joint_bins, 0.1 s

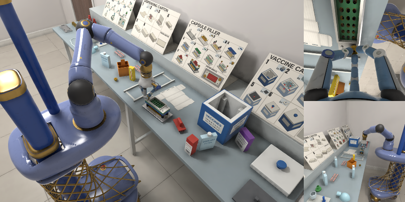R joints -63 65 -82 129 75 68 141, 412 7 99, 2 0 -100, -93 37 -1, 11, tips 0 -12 143, 14 5 144, -11 7 144. Torso joints 560. Base. Camera -102 -710 906, 44 57 -69, 79 -61 0

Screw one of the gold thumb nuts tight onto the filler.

127 127 127 128 127 128 128 0 128 119 132 138 134 135 118 133 135 128 128 128 128
